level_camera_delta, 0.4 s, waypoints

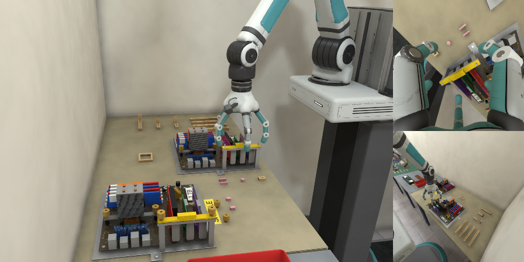R 138 413 967, 3 100 -3, -16 3 99, 127, tips 0 -73 147, 68 -22 147, 42 58 146, -42 58 146, -68 -22 146. Base. Camera 1332, 0 38 93, 100 -1 0

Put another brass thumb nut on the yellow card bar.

R485496470500500500470t500512500i482506500m489486500r511486500l517505500
